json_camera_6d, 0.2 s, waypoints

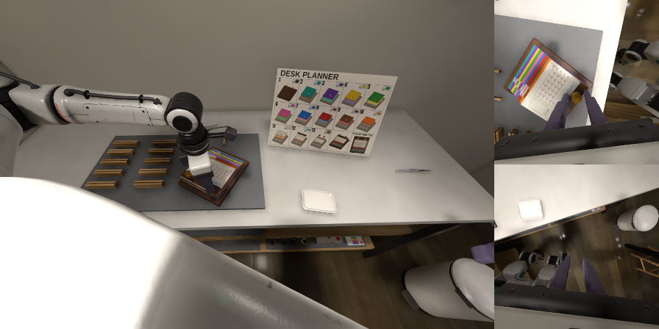R 406 154 274, 0 62 78, 91 32 -25, 30. L -120 60 535, 0 62 78, 30 75 -59, 38. Base. Head 24 52. Camera 1341, 0 -62 -78
{"right": {"position": [0.406, 0.154, 0.274], "rotation": [0.407, -0.717, 0.566, 0.913, 0.319, -0.254], "gripper": 0.030}, "left": {"position": [-0.120, 0.060, 0.535], "rotation": [0.954, -0.234, 0.187, 0.299, 0.748, -0.592], "gripper": 0.038}, "base": [0.000, 0.000, 0.000], "head": [0.420, 0.900]}

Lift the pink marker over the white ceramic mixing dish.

{"right": {"position": [0.406, 0.154, 0.274], "rotation": [0.406, -0.715, 0.569, 0.914, 0.316, -0.255], "gripper": 0.030}, "left": {"position": [-0.120, 0.023, 0.488], "rotation": [0.953, -0.236, 0.189, 0.303, 0.748, -0.591], "gripper": 0.038}, "base": [0.000, 0.000, 0.000], "head": [0.418, 0.890]}
